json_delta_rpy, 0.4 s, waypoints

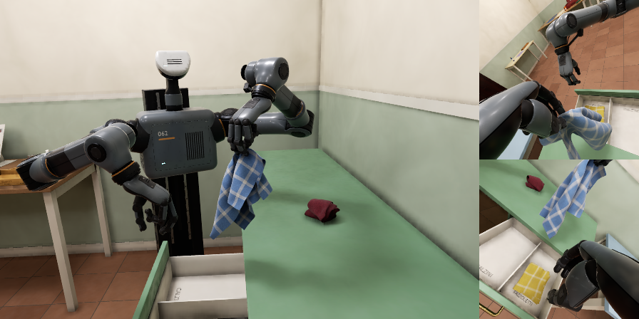R 559 -185 988, -5 -13 -99, 34 93 -14, 32, tips 17 23 123, 26 71 124, 6 71 125, -13 40 67. L 551 69 1145, -1 0 -100, -41 91 1, 0, tips 18 -45 122, 25 -65 123, 6 -54 125, -14 -43 57. Base. Camera 1294 -263 1338, -89 38 -26, 40 92 -4

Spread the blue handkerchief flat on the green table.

{"right": {"position": {"x": -4.3, "y": 1.4, "z": 2.7}, "rotation": {"roll": -0.2, "pitch": -0.3, "yaw": -0.2}, "thumb": {"thumb_x": 0.0, "thumb_y": -0.2, "thumb_z": 0.0}, "index": {"index_x": -0.3, "index_y": 0.1, "index_z": 0.0}, "middle": {"middle_x": 0.0, "middle_y": 0.1, "middle_z": 0.0}, "ring": {"ring_x": -0.1, "ring_y": 0.0, "ring_z": 0.1}}, "left": {"position": {"x": -5.0, "y": 0.9, "z": 2.8}, "rotation": {"roll": -0.1, "pitch": -0.3, "yaw": 0.0}, "thumb": {"thumb_x": -0.3, "thumb_y": -8.7, "thumb_z": -3.4}, "index": {"index_x": -0.3, "index_y": -0.5, "index_z": 0.2}, "middle": {"middle_x": 0.0, "middle_y": 8.8, "middle_z": -4.2}, "ring": {"ring_x": 0.2, "ring_y": 0.8, "ring_z": 0.7}}, "base": {"forward": -94.3, "left": -5.2, "turn_left": 6.2}}
